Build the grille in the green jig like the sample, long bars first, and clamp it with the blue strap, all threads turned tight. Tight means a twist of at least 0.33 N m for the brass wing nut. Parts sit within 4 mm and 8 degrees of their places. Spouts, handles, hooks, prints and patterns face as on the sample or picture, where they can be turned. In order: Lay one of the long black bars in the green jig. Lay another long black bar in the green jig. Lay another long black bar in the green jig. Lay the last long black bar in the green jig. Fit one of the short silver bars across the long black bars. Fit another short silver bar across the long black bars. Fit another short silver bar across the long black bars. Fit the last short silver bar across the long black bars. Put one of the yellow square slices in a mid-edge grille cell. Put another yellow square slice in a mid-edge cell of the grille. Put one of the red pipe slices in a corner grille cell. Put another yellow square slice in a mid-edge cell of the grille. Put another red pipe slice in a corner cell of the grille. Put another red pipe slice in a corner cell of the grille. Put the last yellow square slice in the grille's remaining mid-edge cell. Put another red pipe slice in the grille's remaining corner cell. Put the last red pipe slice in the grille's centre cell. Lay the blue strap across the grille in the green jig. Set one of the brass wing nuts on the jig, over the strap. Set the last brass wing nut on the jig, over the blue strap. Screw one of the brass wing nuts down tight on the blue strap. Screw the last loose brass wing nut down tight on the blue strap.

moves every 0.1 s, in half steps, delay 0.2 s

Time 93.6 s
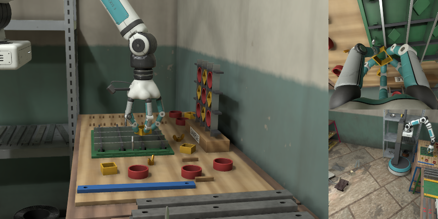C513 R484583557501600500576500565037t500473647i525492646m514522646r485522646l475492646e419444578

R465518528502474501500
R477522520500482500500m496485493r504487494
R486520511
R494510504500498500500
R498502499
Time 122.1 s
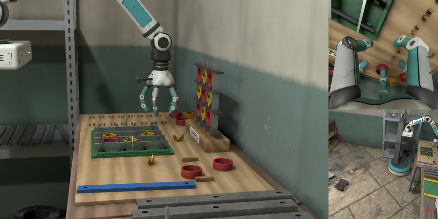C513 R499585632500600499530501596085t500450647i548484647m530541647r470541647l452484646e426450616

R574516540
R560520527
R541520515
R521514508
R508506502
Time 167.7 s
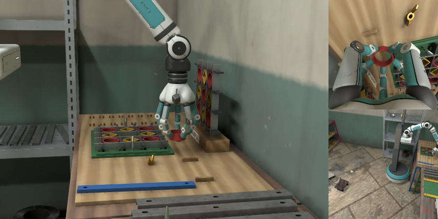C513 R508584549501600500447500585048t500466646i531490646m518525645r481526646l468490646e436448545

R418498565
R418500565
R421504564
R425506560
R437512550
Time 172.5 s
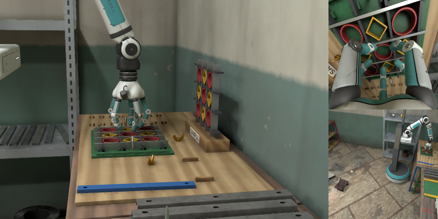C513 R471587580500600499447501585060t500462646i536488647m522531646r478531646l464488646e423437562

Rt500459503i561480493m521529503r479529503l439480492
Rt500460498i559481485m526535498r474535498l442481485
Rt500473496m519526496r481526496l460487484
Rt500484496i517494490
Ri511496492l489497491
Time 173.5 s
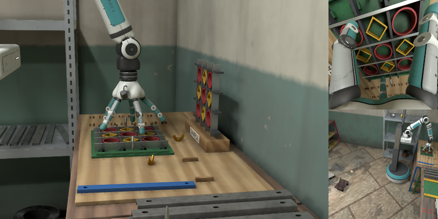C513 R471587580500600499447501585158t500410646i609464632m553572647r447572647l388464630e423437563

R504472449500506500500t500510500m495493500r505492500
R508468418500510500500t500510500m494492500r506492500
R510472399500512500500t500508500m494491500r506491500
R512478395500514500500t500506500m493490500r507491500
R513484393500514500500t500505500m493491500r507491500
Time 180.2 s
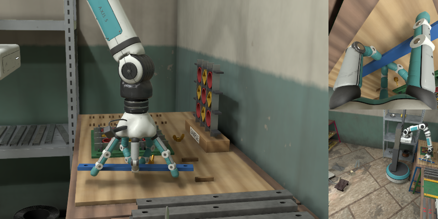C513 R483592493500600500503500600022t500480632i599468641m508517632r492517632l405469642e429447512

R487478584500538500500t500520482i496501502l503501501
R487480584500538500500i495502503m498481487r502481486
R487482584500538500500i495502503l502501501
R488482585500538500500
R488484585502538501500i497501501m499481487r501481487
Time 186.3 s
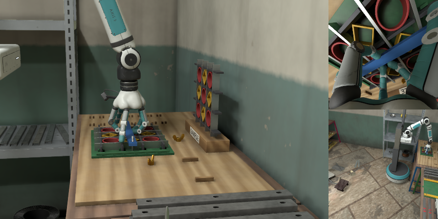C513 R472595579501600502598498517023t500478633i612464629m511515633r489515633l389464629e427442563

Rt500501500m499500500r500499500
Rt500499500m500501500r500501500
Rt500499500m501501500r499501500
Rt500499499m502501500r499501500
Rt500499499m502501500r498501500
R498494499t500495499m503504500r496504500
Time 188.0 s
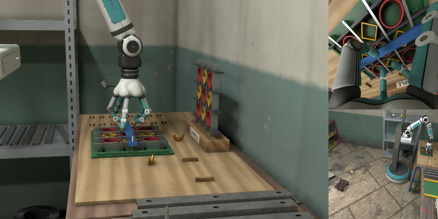C513 R472585579500600500598500521040t500472633i612464630m516522633r483523633l387464629e422436562

Rt500485511i494502505m509513511r491512511l507502506
Rt500467515i484505511m522531516r478531516l517505512
Rt500451513i479507513m532543512r469543512l523508515
Rt500457504i482506509m528539503r472539503l521507511
Rt500469499l513504507
Rt500485497l506502503
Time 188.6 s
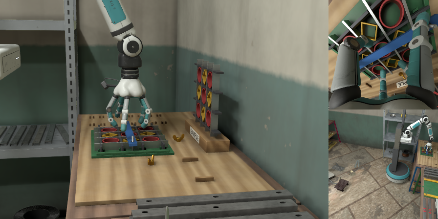C513 R472585579500600500598500520103t500441648i596469643m535549649r465548649l401468640e422436562

hold
Rm501501500
R499494497t500506500i497501500m498497500r502497500l504501500
R498488499t500510500i494502500m496494500r505494500l507502500
R502482487t500512500i491503500m494491500r506491500l509503500
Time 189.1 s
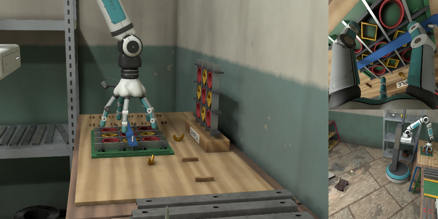C513 R472585579500600500598500520158t500410647i585473646m552573646r447572646l414472647e422436562

R510478465500498500500t500509500i490503500m494491500r507491500l510503500
R519480442500496500500t500507500i490503500m494491500r506491500l510503500
R525488430500496500500t500505500i489503500m493491500r506491500l510503500
R528494422500496500500t500504500i489503500m493491500r507491500l510503500
R527498420500496500500t500505500i489504500m493491500r507491500l510503500
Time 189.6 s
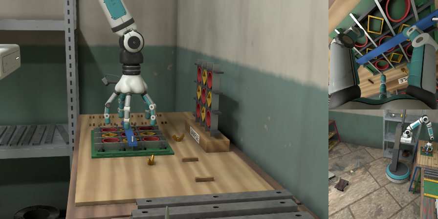C513 R474581573500600500598500522135t500425647i573476647m545561647r456561647l427476647e421433557

R527502420500494500500t500506500i489504500m493491500r507491500l510504500
R527504420498494499500t500507500i489504500m493491500r507490500l510504500
R527506420498496499500t500508500i489504500m493491500r507490500l511504500
R527508420498496499500t500508500i489504500m493490500r507490500l511503500
R528514422500494500500t500509500i489504500m493490500r507490500l511503500
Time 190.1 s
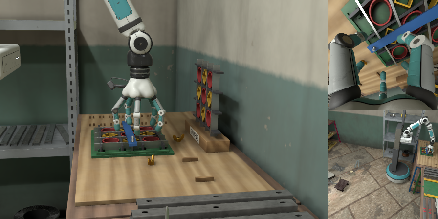C513 R482581554499600500597501526110t500432647i559481647m536549647r464549647l440481647e425435546

R527518424t500509500i488503500m493490500r507491500l511503500
R524524432499496497500t500509500i495501500m497496500r503496500l511504500
R519530442499496497500t500510500i495501500m497496500r503496500l505502500
R513532459t500510500i497501500l505502500
R507528477i499500500m499499500r500499500l502500500
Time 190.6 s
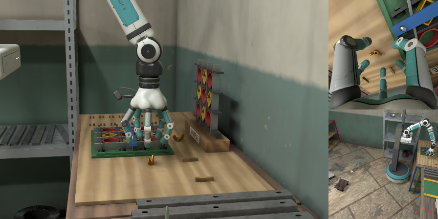C513 R490586532500600500595500531077t500446647i542486647m525535647r475535647l457486647e430441536

R501520489t500509498i486505496m492488496r508489496l515505496
R500510496t500502500i499501500m500499500r500499500l501500500
R500504500500498500500t500503499i498501499m499498499r501498499l502501499
Rt500501501i505498502m503505502r497505502l494498502
Rt500501500i503499501m502503501l496499501
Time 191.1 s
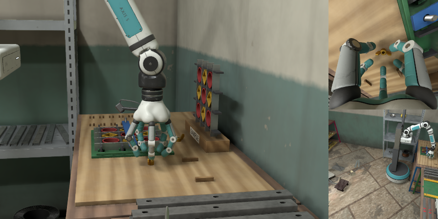C513 R492593525500600500595500531057t500459646i534489645m520528645r480528645l468489645e434446532

hold
Rr499501500
hold
hold
hold
R497498501
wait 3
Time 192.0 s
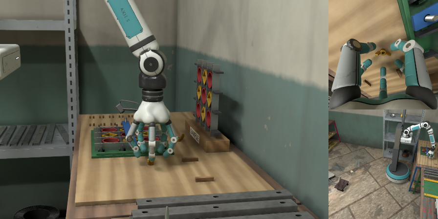C513 R492593526500600500595500532064t500459646i538488647m523533647r476533646l462488647e434447532

R499510497500506500500t500503500i496501500m498497500r502497500l504501500
R499520497500510500500t500507500i493502500m496494500r504495500l507502500
R499526497500508500500t500510500i490503500m494491500r506492500l510503500
R498522499t500511500i489504500m493490500r507491500l512504500
R498514499t500511500i489504500m493490500r507490500l512504500
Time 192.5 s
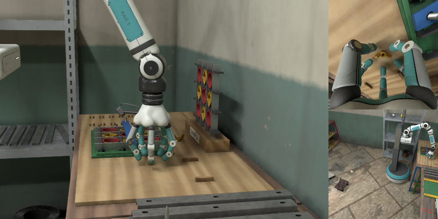C513 R492596526500600500596500528056t500464647i534489647m521529647r478530647l466489647e435448532

R500504500t500511500i488504500m493490500r507490500l512504500
Rt500511500i489503500m493491500r507490500l506502500
Rt500505500i494502499m496495499r503495500l506502499
Rt500505500i495501499m497496499r503496499l505502499
Rt500503498i495502497m497495497r503496497l507502497
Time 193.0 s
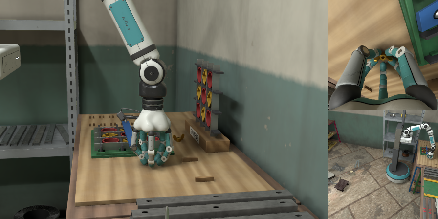C513 R492599526500600500596500527024t500480647i519494647m512516647r488516647l480494647e437451532

Rt500506496i490503495m495492495r505493495l510503495
Rt500508495i487504493m493490493r507491494l512502494
Rm496491495l509501496
R498496499m498493497r504495497l507499497
R498488499m499493497
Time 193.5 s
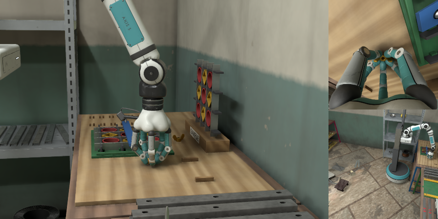C513 R492599526500600500596500527013t500483645i516495646m507512645r492511644l486497645e437451532

R496478503l507498497
R488456516500496500500
R477440534500490500500
R464440552500486500500
R457450564502484501500t500508496i488503493m500493497l507498497
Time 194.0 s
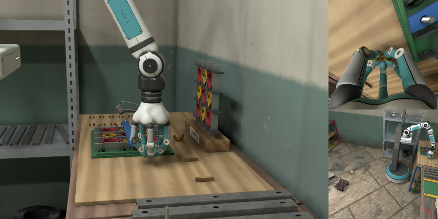C513 R491593528500600500596500529013t500483646i516495646m507512645r493510643l486497645e435447533

R454462569502482501500
R458472566500482500500
R466488553500486500500
R476500537502490501500m501493498l507496497
R484506519
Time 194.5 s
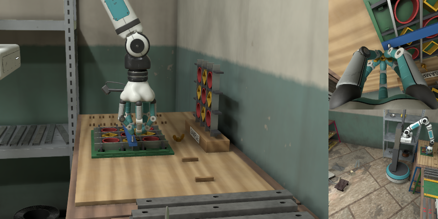C513 R480582545500600500590500544013t500483646i516495646m507511645r493510643l486497645e425435542

R493504506
hold
hold
hold
hold
R498504499498500499500m502494498l506495498
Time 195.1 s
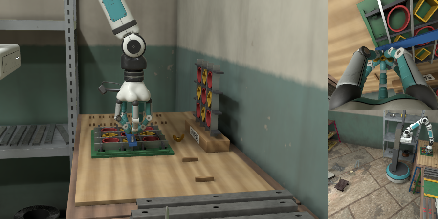C513 R478583549500600500589500546013t500482646i516495646m507511645r493510643l486496645e424434545

R497508496
R497510496
R499508497
R500508500
R498508499
hold
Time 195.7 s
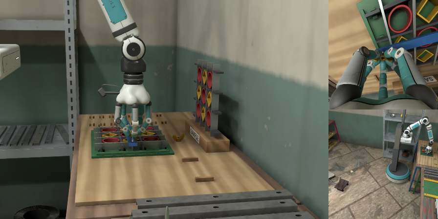C513 R477585549500600500589500546013t500482646i516495646m508511645r493510643l486496645e425435545

hold
R498498499
Ri487502493
R498500499
R498504499
R499508497
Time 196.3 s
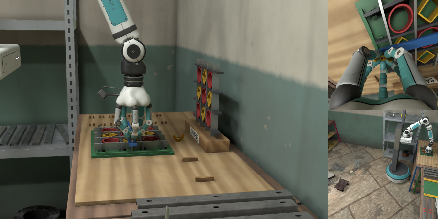C513 R477587549500600500589500546013t500482646i516495646m508511645r493510643l486496645e426436545

R499508497
R498506499500502500500
R496504498500518500500
R497504496500542500500
R497502496500570500500
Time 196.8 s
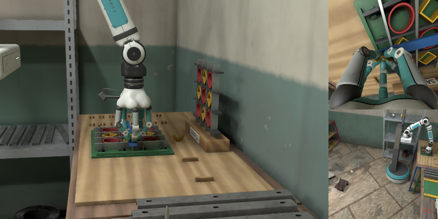C513 R478588549500600500589500546013t500482646i516494646m508511645r493510643l486496645e427437545

R497502496501592498500
R495502496501602498500
R495502497500604500500
R496502498500604500500
R496502498500602500500
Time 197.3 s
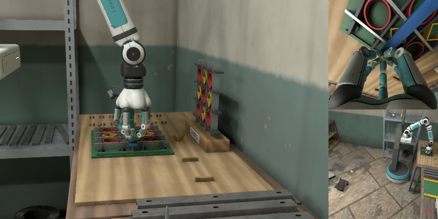C513 R478588548500600500600500491012t500482646i516494646m508511645r493510643l486496645e427437545

R496502500501604498500
R496502500499604497500
R496502500498604499500t501509495i488503494m501495499r504495496
R496502500500604500500
R497502501501604498500
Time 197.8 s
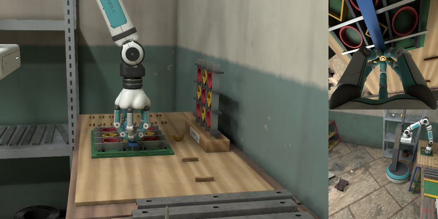C513 R477589548500600500542500409012t500482646i515494646m508511645r493510643l486496645e427437545

R497502501501604498500t501508496m501495498
R497502501500602500500
R499502502500598500500
R499502502500574500500
R499502502500548500500
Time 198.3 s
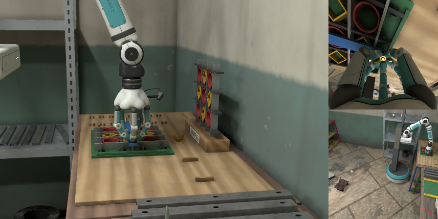C513 R476589548500600500451500413012t500483645i516494646m508511645r493510643l486497645e427437545

R500502500498524499500
hold
hold
hold
R500500500t500504498i494502497m501497499r502497498l503497499
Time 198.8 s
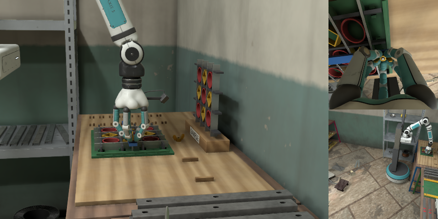C513 R476589549500600499421499438013t500483645i516494646m508511645r493510643l486497645e427437545

Rt500501500i499500500m500499500r501500500l501500500
R500498500t500499500i501500500m500501500r500501500l499500500
Rt500499500m501501500r499501500l499499500
Rt500499500i501499500l499498500
Rt500498500m502501500r499501500l498498500
Rt500495500i505498500m504504500r497504500l494496501
Rt500491500i509497500m509510500r493509501l487493501
R499496497t500488501i512496500m513515501r491512502l482491501
R499492497t500487500i513496500m511514501r490513502l479490500
R498482499t500487500i513496500m508511501r491512502l485494500
